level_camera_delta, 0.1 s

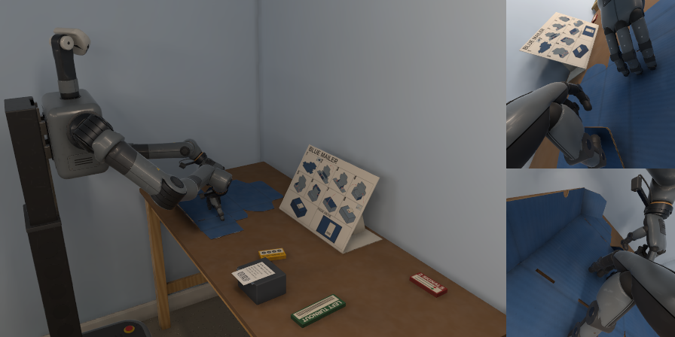R -171 943 1839, 13 99 9, -42 -3 90, 96, tips 17 -13 121, 29 102 124, 6 107 125, -18 107 121. L -175 913 2031, 20 97 13, -89 13 44, 27, tips 19 -17 107, 27 -77 109, 6 -44 75, -13 -40 67. Base. Camera 1759, -1 38 93, 100 2 0

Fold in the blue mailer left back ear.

R498521493497500500491t505505501i499489502m500500500r500500500 L509519488500500500502t499502501i500500500m500500500r500500500 B500500500
